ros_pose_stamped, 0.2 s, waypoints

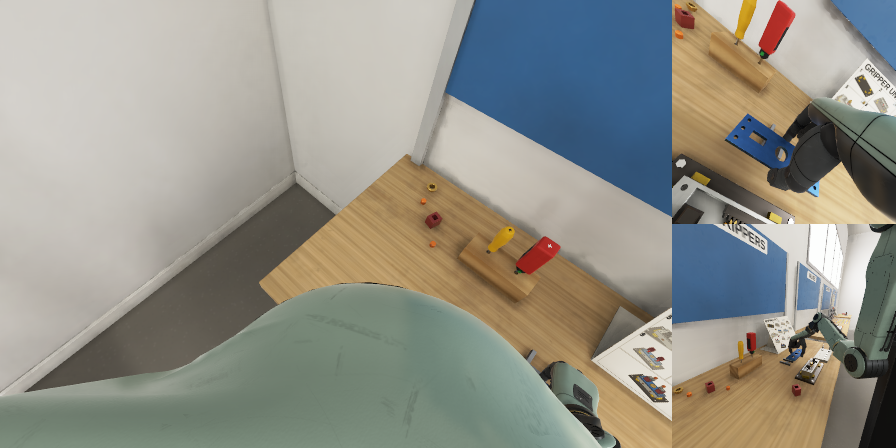R 249 -394 93, 1 -1 -100, 86 -51 1, 33, tips 19 19 149, 19 90 150, 8 53 77, -13 50 69. Base. Camera 95 15 887, 49 12 -86, 24 -97 0
pose: {position: {x: 0.2492, y: -0.3937, z: 0.0931}, orientation: {x: 0.870, y: 0.494, z: -0.001, w: 0.007}}
gripper: {position: 0.0328}
thumb: {thumb_x: 0.0193, thumb_y: 0.0195, thumb_z: 0.1486}
index: {index_x: 0.0190, index_y: 0.0901, index_z: 0.1497}
middle: {middle_x: 0.0079, middle_y: 0.0527, middle_z: 0.0773}
ring: {ring_x: -0.0133, ring_y: 0.0501, ring_z: 0.0688}
base: {forward: 0.0000, left: 0.0000, turn_left: 0.000}

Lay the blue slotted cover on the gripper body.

pose: {position: {x: 0.2025, y: -0.3585, z: 0.1010}, orientation: {x: 0.870, y: 0.494, z: 0.000, w: 0.001}}
gripper: {position: 0.0178}
thumb: {thumb_x: 0.0213, thumb_y: 0.0463, thumb_z: 0.1427}
index: {index_x: 0.0226, index_y: 0.0643, index_z: 0.1438}
middle: {middle_x: 0.0079, middle_y: 0.0538, middle_z: 0.0761}
ring: {ring_x: -0.0133, ring_y: 0.0508, ring_z: 0.0675}
